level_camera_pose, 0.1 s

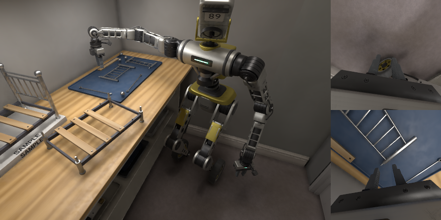R -430 531 1164, 0 100 -5, 64 -4 -76, 36. L 491 1080 704, 0 100 0, -99 0 -12, 30. Base. Camera 1430, 0 62 79, 100 0 0
R392633541500600495564496424036 L623770426500600500401500488030 B500500500

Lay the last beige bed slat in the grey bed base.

R390633556500600497579498439036
